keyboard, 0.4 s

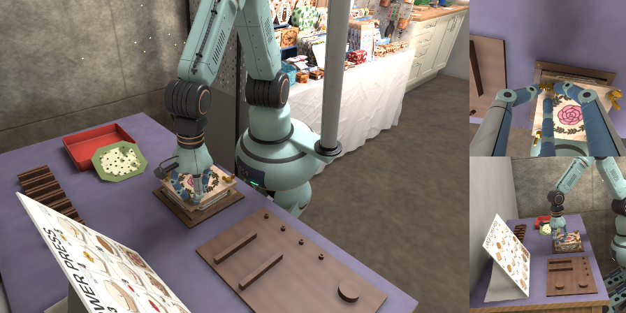R -93 492 581, -1 100 0, -36 0 93, 21, tips 0 -18 147, 17 10 147, -15 9 147. Base. Camera 560, 1 54 84, 100 -1 0

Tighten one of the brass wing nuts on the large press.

> d2 s3 e20 x15 index -1 0 0
